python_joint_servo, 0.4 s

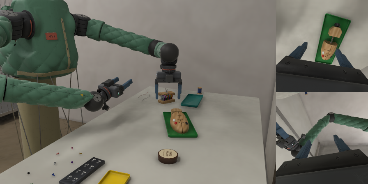R joints 66 49 -95 110 27 40 39, 660 -12 200, 0 96 27, -100 0 0, 76. L joints 71 29 -75 88 73 -95 1, 858 83 132, 0 1 -100, 81 58 0, 94. Torso joints 714. Camera 1408 -907 459, -57 78 -26, 81 59 0
right.servo_j([1.148, 0.858, -1.660, 1.917, 0.467, 0.699, 0.679])
right.gripper.move(0.076)
left.servo_j([1.248, 0.511, -1.310, 1.534, 1.276, -1.654, 0.024])
left.gripper.move(0.094)
torso.move(0.714)

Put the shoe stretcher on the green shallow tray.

finish()
